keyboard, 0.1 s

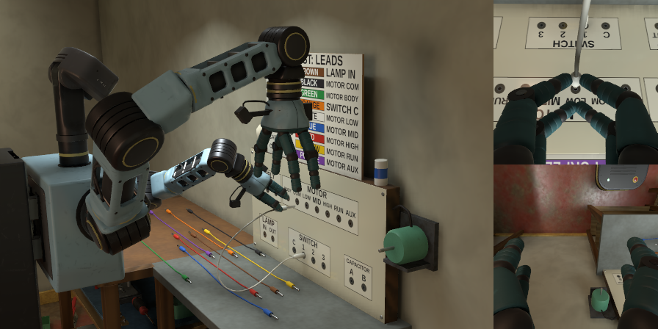R 60 248 1090, 0 100 0, -47 0 88, 112, tips 19 -66 131, 19 66 131, -19 66 131, -19 -66 131. L 76 451 1672, 67 65 35, -46 0 89, 6, tips 18 11 131, 19 -11 131, -19 -5 129, -19 6 129. Base. Camera 691, -1 20 98, 100 3 0

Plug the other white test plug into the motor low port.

L> d3 f1 w1 x6
